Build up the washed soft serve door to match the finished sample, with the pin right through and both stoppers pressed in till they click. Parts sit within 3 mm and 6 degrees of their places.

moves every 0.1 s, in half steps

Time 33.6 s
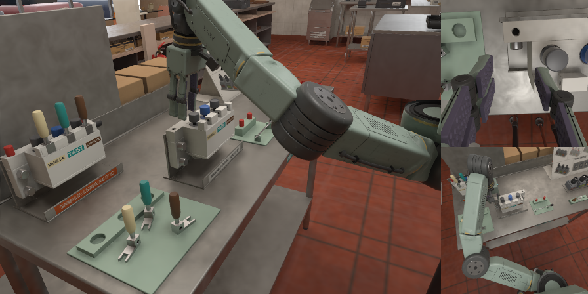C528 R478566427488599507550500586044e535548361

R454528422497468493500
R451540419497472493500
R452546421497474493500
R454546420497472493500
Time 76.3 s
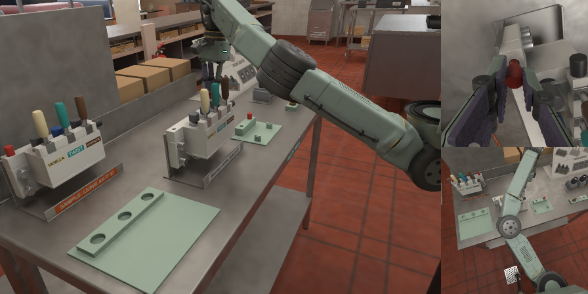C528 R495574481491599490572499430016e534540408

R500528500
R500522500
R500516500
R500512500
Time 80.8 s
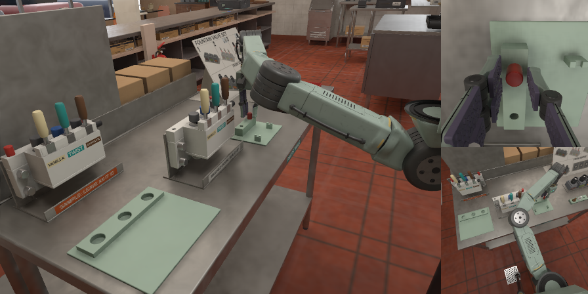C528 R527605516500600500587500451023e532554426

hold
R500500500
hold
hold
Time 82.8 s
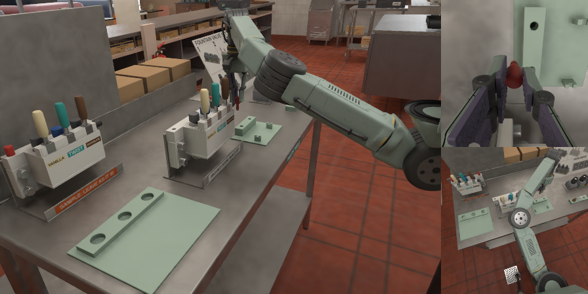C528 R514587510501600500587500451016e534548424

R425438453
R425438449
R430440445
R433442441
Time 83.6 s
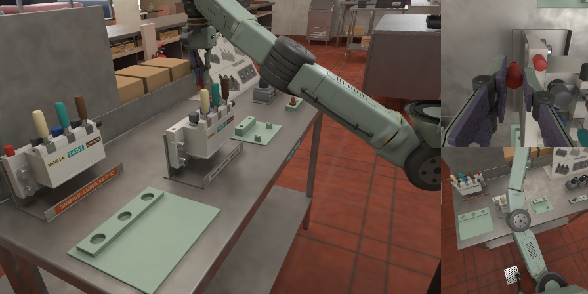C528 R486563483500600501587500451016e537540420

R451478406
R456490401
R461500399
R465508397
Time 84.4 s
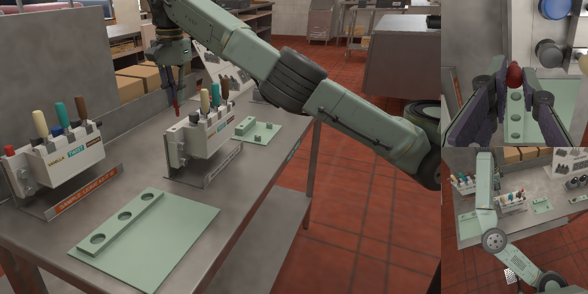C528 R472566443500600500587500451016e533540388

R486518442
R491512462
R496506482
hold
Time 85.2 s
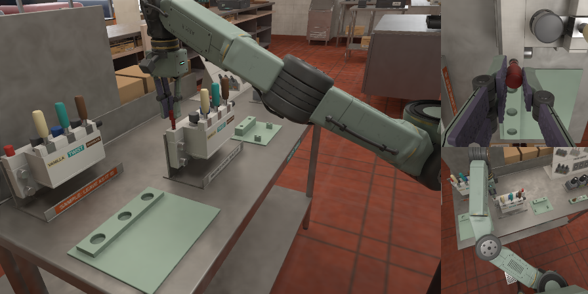C528 R470571436500600499587500451016e533541379

R500530500
R500530500
R500526500
R500520500
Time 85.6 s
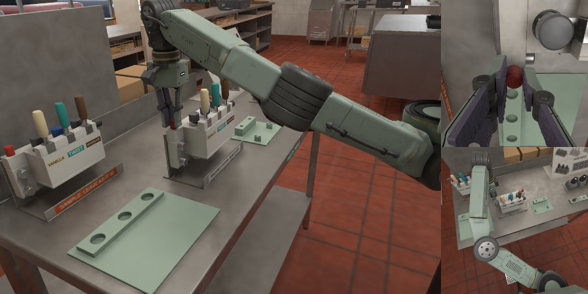C528 R470576436500600500587500451016e532544377

R500516500
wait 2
R500508500
R500504500
R500500500
R500496500
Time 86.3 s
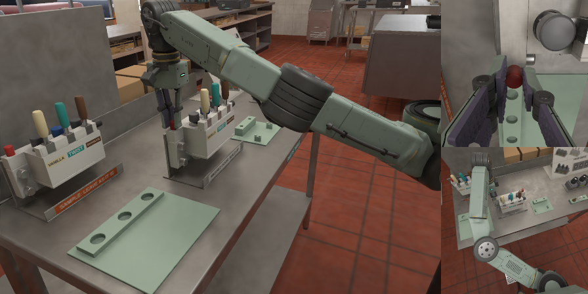C528 R470577436500600500587500451016e532544376

hold
hold
R500496500500500500522
hold
hold
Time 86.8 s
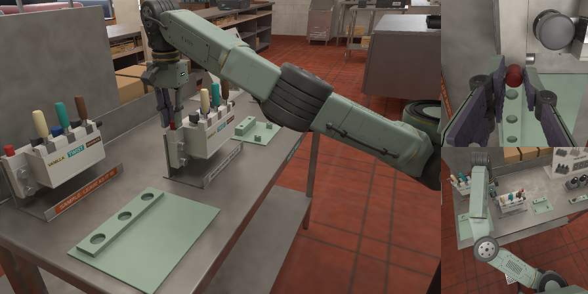C528 R470576436500600500587500451023e532544377

hold
hold
hold
R502494499
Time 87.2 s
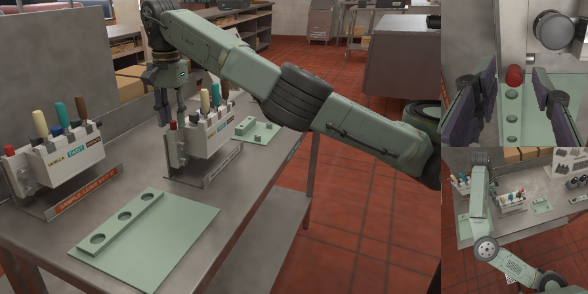C528 R470576436500600500587500451038e532544377

R502482499
R500468496500500500522
R500454487
R503458463
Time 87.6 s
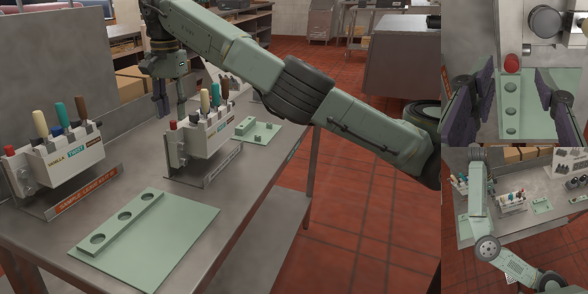C528 R470569434500600500587500451047e533541378

R506472433
R507490406
R508504395
R509510396500500500520
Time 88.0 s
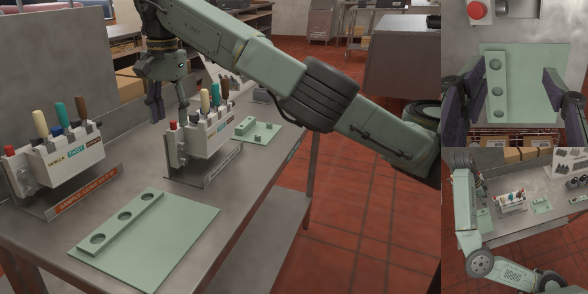C528 R472567414500600500587500451060e538540366

R510510405
R509506425e518512449
R505506449e507518468
R502504472e499512485
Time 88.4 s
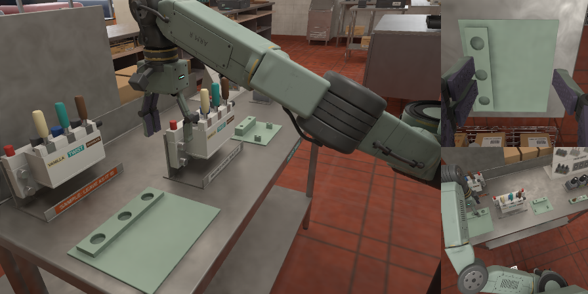C528 R473569400500600500587500451080e542542354

Re497508495
hold
hold
hold
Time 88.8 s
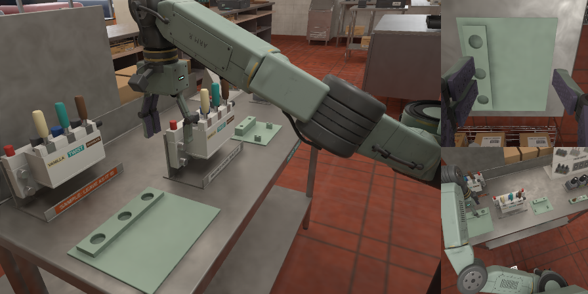C528 R473569400500600500587500451080e542543353

hold
hold
hold
hold
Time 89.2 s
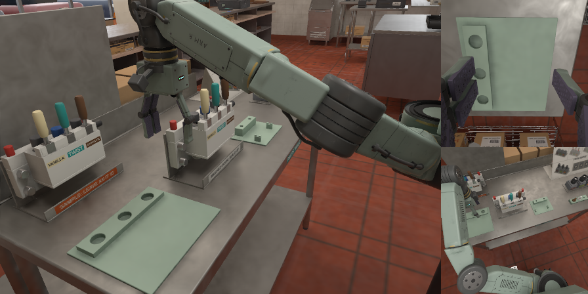C528 R473568400500600500587500451080e542543353

hold
hold
hold
hold
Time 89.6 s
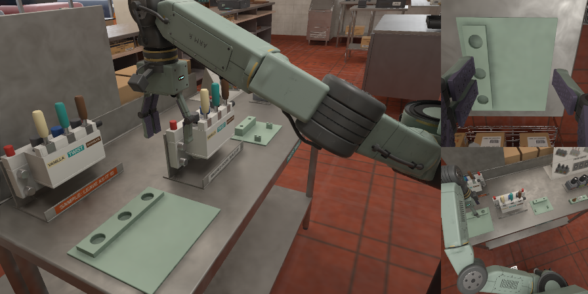C528 R473568400500600500587500451080e542543353

done
